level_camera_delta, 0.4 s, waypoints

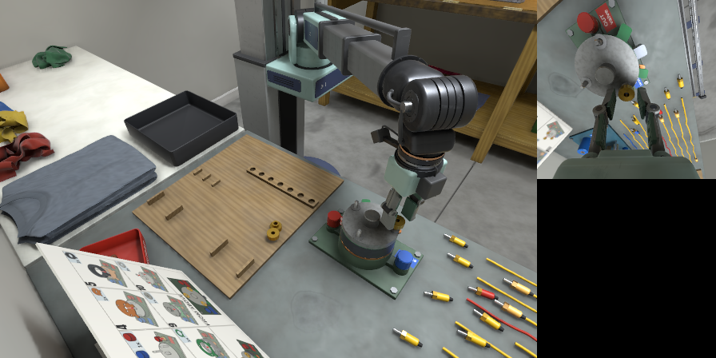R 210 450 374, 0 100 0, 92 0 39, 35. Camera 581, -4 68 74, 100 6 0

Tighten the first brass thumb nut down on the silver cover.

R500505500500380500500
